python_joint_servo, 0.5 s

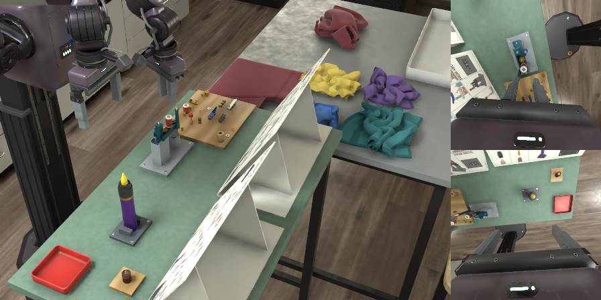R joints 164 36 -146 100 -85 51 128, 441 -290 328, 0 0 -100, 0 -100 0, 110. L joints 131 9 -113 99 -67 37 68, 435 -10 197, 0 0 -100, -93 36 0, 30. Torso joints 749. Base. Camera 1134 -1083 1047, -34 69 -63, 90 44 0
right.servo_j([2.857, 0.620, -2.541, 1.750, -1.477, 0.899, 2.235])
right.gripper.move(0.110)
left.servo_j([2.291, 0.158, -1.976, 1.736, -1.175, 0.650, 1.194])
left.gripper.move(0.030)
torso.move(0.749)
base.move(0.000, 0.000, 0.000)

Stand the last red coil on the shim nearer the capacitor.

right.servo_j([2.855, 0.623, -2.542, 1.751, -1.475, 0.896, 2.236])
left.servo_j([2.282, 0.444, -2.046, 2.026, -1.165, 0.502, 1.337])
torso.move(0.750)
